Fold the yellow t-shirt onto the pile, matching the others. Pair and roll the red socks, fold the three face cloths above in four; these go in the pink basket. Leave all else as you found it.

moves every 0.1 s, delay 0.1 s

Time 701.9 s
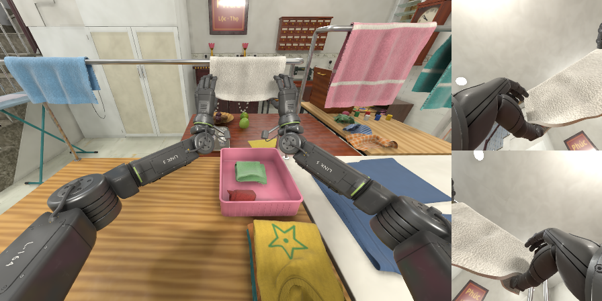C532 R541529397481480596504402480060t512503605i518575606m504574605r489575602l477575592e589573298 L491529397518479596504598520057t513495604i517426605m503425605r489425602l477426592e430566307 E500532

R499503498t500504500i500496500m500495500r500495500l500496500 L499503499t500495500i500505500m500505500r500505500l499501499
R499503498t500504500i500496500m500495500r500495500l500496500 L499503499t500495500i500505500m500505500r500505500l499499499
Rt500504500i500496500m500495500r500495500l500496500 L500503499t500496500i500505500m500505500r500505500l499498498
R500503499499500499500t500504500i500495500m500495500r500495500l500496500 L500503499499500500500t500496500i500505500m500505500r500505500
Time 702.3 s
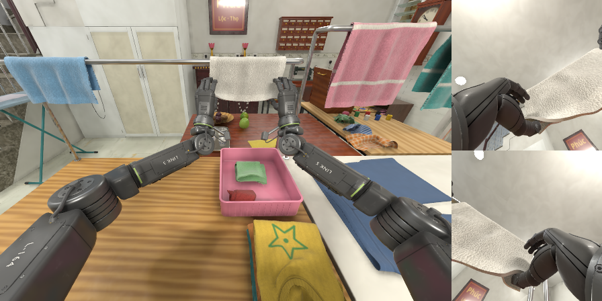C532 R541530397481480596504402481050t513507605i518571606m504568605r489569602l477569592e590574298 L491531397518480596504598520044t513489604i517433605m503432605r490431602l478432594e430566306 E500532

R499503499t500504500i500495500m500495500r500495500l500496500 L500503499t500496500i500505500m500505500r500505500
R499503499t500504500i500495500m500495500r500495500l500496500 L499503499t500496500i500505500m500505500r500505500l500502499
R499503499t500504500i500495500m500495500r500495500l500496500 L499503499499500500500i500504500m500505500r500505500l500505500
R499503499t500505500i500494500m499495500r500495500l500496500 L499503499t500497500i500504500m500505500r500505500l500506500
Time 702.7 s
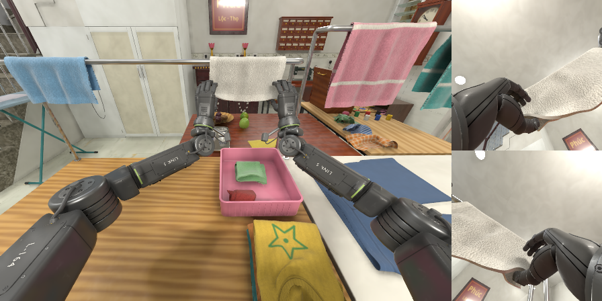C532 R541531397481481596503402482039t513512605i518565606m504562605r489563602l477564592e590574297 L491532397518481596504598519033t513484604i517439605m503438605r490437602l477431591e430567306 E500532

R500503499499500500500t500505500i500494500m499495500r500495500l500495500 L500503499t500497500i500504500m500505500r500505500l500506500
R500503499t500505500i500494500m500495500r500494500l500495500 L500503499t500497500i500504500m500505500r500505500l500506500
R500503499t500505500i500494500m500495500r500494500l500495500 L500503499499500500500t500497500i500504500m500505500r500505500l500505500
R499503499t500506500i500494500m500495500r500494500l500494500 L499503499t500497500i500504500m500505500r500505500l500505500
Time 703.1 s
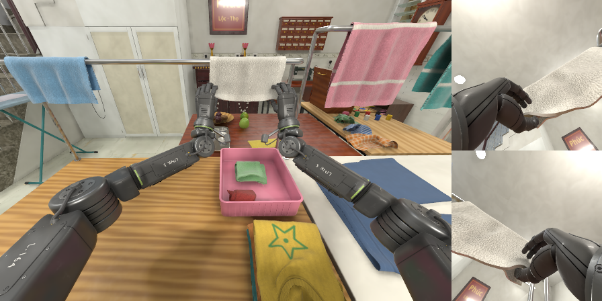C532 R541533397481482597503402482027t513517605i518558606m503556605r489557602l477558592e590574297 L491533397518482597504598518024t513481604i517444605m503444605r490443602l477438592e430568306 E500532

R499503499t500506500i500494500m500495500r500494500l500494500 L499503499t500497500i500505500m500505500r500505500l500505500
R499503499499500500500t500506500i500494500m500495500r500494500l500494500e500498500 L499503499t500496500i500505500m500505500r500505500l500505500
R499503499t500506500i500494500m500495500r500494500l500494500 L499503499499500500500t500496500i500505500m500505500r500505500l500505500
R500503499t500506500i500493500m500495500r500494500l501494500 L500503499t500496500i500505500m500505500r500505500l500505500
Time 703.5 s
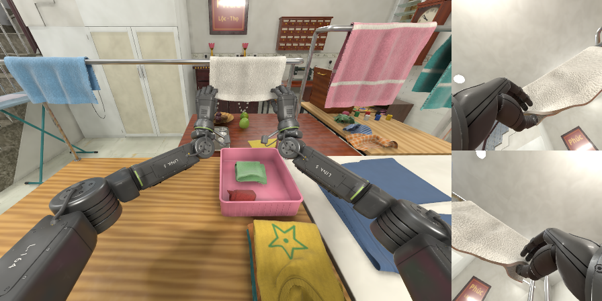C532 R541534397481483597503402483014t513524605i518550606m503550605r489549603l476551592e590575297 L491534398518482597504598517015t513477604i517450605m503450605r490449602l477444592e429568306 E500532

R500503499t500506500i500493500m500495500r500494500l501494500 L500503498t500496500i500505500m500505500r500505500l500505500
R500503499499500499500t500506500i500493499m500495500r500494500l500494500 L500503499t500496500i500505500m500505500r500505500l500505500
R499503499t500507500i500493498m500495500r500494499l500494500 L500503499499500501500t500496501i500505500m500506500r500505500l500505500
R499503499t500508499m500494499 L499503499t500496500i500506499m500506500r500505500l500505500
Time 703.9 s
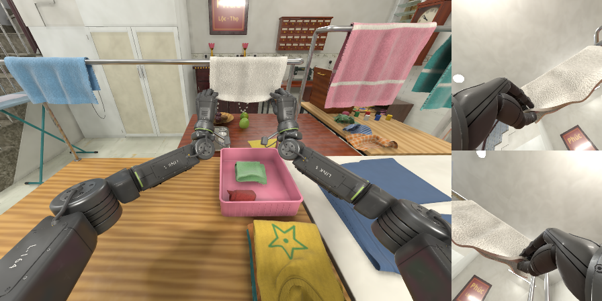C532 R541535397481483597503401484003t513529605i518544606m503545606r489542603l477544592e590575297 L491536398518483597504599516004t513473604i517455606m503456606r489455602l477451592e429569306 E500532

Rt500510497i499494498m500497498 Lt500495500r500505500l500505500
Rt502524491i498487495m501492496 Lt500493499i500505498l500505500
Rt504535483i497481491m502490494 Lt500492499l500505500
Rt505538480i496479489m502488494 Lt501490497i499505498m501504498
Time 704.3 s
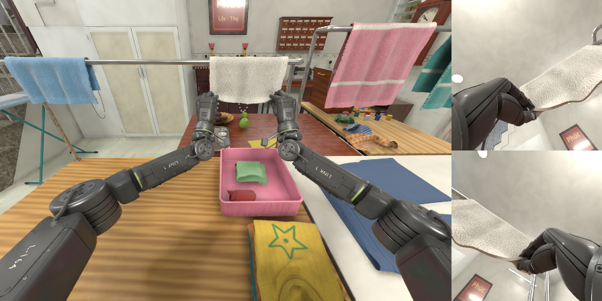C532 R541536397481484597503401484001t513529606i519543606m503543606r489538602l477540592e590575297 L491537398519484597503599515000t513472605i518459605m503460606r489461602l476457592e429569306 E500532

Lt502479492i498511496m501508496
Lt504468484i498517492m502511494
Lt505466481i499519490m502511493
Lt505467482
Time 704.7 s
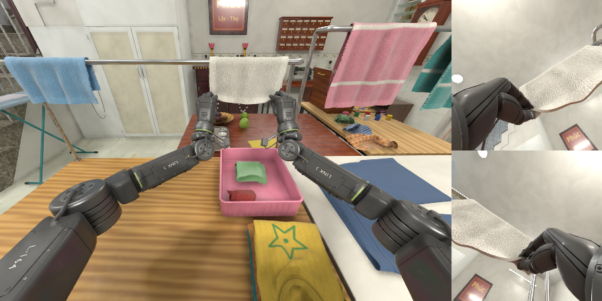C532 R541536397481484597503401484000t512530606i519542606m501543606r489538602l477540592e590575297 L491537398519484597503599515000t512469605i515459605m502461606r489462602l477460592e429569306 E500532

Rt505538480
hold
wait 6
R500498493499500500500 L499497493499500500500
R500496486497500500500 L499495486498500500500
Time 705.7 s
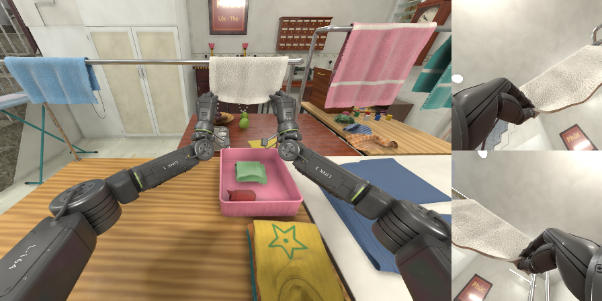C532 R541536397481484597503401484000t512530606i519542606m501543606r489538602l477540592e590575297 L491537398519484597503599515000t513467604i517460605m503461606r489462602l477460592e429569306 E500532

R500493477496500500500 L498492477496501500500
R499490470494500499500 L498490469494501501500
R498488465492500499500 L496488464492501501500e471495491
R497487462490500498500 L496487462490500502500
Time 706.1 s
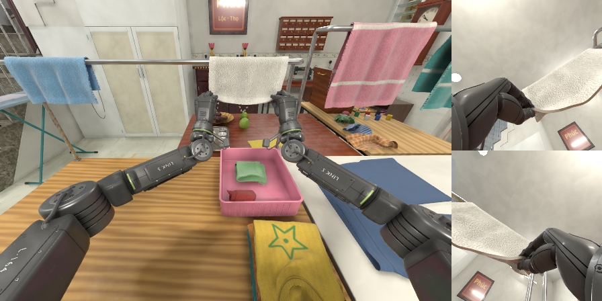C532 R541535392481488597503401488000t512530606i519542606m501543606r489538602l477540592e595575294 L490535393519488597503599512000t513467604i517460605m503461606r489462602l477460592e424569304 E500532

R496486461486500497500e526485483 L495486461487500503500
R495484461483500496500e527475483 L494485461483500504500
R492485461480499496500e524467485 L493484460481501504500
R491485461479499496500e521464486 L492485460479501504500
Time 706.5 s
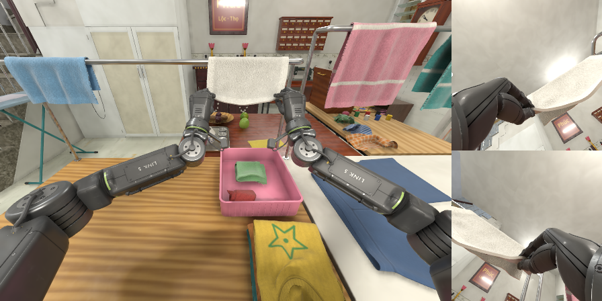C532 R540531381482501598501400501000t512530606i519542606m501543606r489538602l477540592e603572289 L489532381519501598500600499000t513466604i517460605m503461606r489462602l477460592e415566301 E500532

R489488462478499496500e517464488 L491487462479501504500
R489490463478500495500e513465490 L491490464478500505500
R488493466478500495500 L490493466478500505500
R487496468478500495500 L489495467478500505500
